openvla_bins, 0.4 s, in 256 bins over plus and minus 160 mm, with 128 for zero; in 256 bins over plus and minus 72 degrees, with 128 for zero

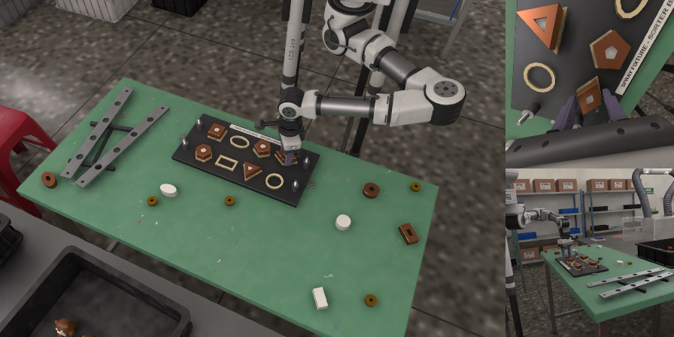R 103 -42 1239, 0 58 82, -16 -81 57, 47. Base. Camera 1023, 0 -58 -81

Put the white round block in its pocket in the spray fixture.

131 122 114 128 128 128 122 128 128 128
